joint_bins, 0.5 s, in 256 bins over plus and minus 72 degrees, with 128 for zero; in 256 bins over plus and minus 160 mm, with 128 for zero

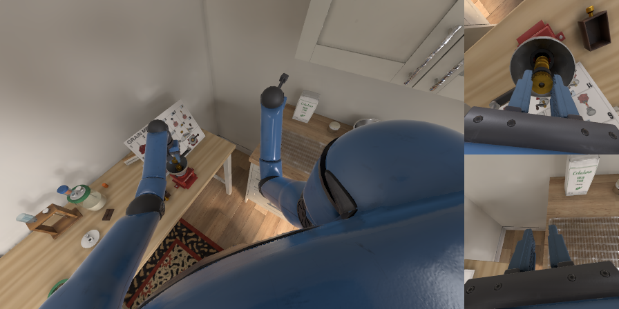R joints 25 25 120 -19 -96 -166, 565 -538 414, 49 -59 -64, -76 -65 0, 23. L joints -21 45 55 1 -99 5, 654 -25 205, 0 0 -100, 28 96 0, 30. Torso joints 814. Base. Camera 111 -63 893, 51 -28 -82, -49 -87 -1

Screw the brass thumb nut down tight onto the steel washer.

128 128 128 128 128 128 63 128 128 128 128 128 64 55 128 128 128 128
